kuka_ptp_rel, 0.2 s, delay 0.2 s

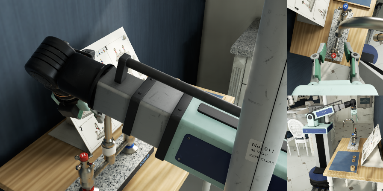R joints -97 104 46 46 -30 -98 -104, 98 561 269, 49 13 -86, 26 -97 0, 45. Torso joints 692. Camera -357 145 724, 72 42 -55, 51 -86 0

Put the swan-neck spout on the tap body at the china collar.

PTP_REL {A1 0.41, A2 1.48, A3 -9.2, A4 -9.3, A5 -0.15, A6 -1.08, A7 -1.14}
